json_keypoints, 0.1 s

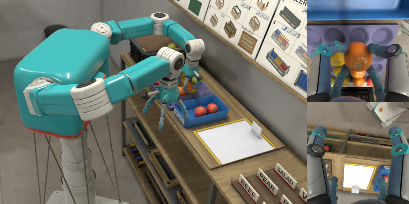R 450 -178 284, 0 0 -100, 0 100 0, 126, tips 0 -73 123, 72 0 123, 0 72 123, -72 0 123. L 467 305 119, -6 9 -99, -15 -98 -8, 47, tips 0 31 122, 31 0 123, 0 -30 123, -30 0 123. Base. Camera 605 -1138 1011, -17 80 -57, 97 23 4
{"right": {"points": [450.0, -177.5, 404.3, 449.6, -250.6, 284.3, 449.6, -104.5, 284.4], "thumb": [0.0, -72.6, 123.2], "index": [72.4, 0.0, 123.3], "middle": [0.0, 72.4, 123.3], "ring": [-72.4, 0.0, 123.3]}, "left": {"points": [475.1, 294.5, 238.1, 462.2, 272.1, 116.2, 472.5, 338.2, 121.5], "thumb": [0.0, 30.8, 122.5], "index": [30.6, 0.0, 122.6], "middle": [0.0, -29.7, 122.6], "ring": [-29.7, 0.0, 122.7]}, "base": [0.0, 0.0, 0.000]}

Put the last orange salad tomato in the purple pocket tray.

{"right": {"points": [449.6, -177.4, 404.8, 449.4, -250.4, 284.7, 449.4, -104.3, 284.8], "middle": [0.0, 72.3, 123.3]}, "left": {"points": [475.5, 293.6, 202.9, 464.5, 278.0, 81.6, 472.6, 329.7, 85.6], "thumb": [0.0, 22.8, 120.1], "index": [19.3, 0.0, 119.1], "middle": [0.0, -17.3, 118.6], "ring": [-18.8, 0.0, 119.2]}}
